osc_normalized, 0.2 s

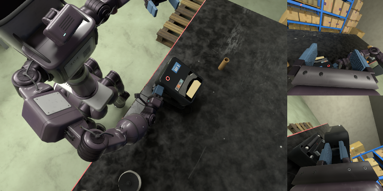R 562 128 172, -18 98 6, 36 1 93, 23. L 462 291 543, 89 -46 -7, -45 -89 12, 94. Camera 721 -281 1140, -20 32 -93, 84 54 0

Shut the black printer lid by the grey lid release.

[-0.073, -0.002, -0.152, 0.014, -0.224, 0.008, 0.99, 0.000, 0.000, 0.000, 0.000, 0.000, 0.000, -1.00]
